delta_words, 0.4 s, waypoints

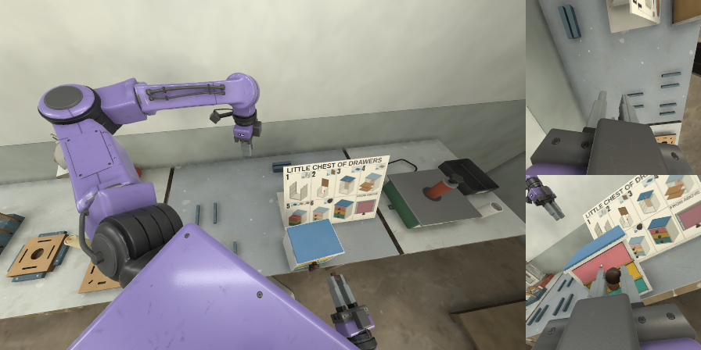R 225 630 48, -21 7 97, 92 34 18, 24. L -51 446 428, 0 100 0, -21 1 -98, 24. Base. Camera 772, 0 81 58, 100 0 0

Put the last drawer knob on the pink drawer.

R left 30 up 1 away 8 tipaway 6 ccw 1 tipright 10 close 6 L right 1 B500500500
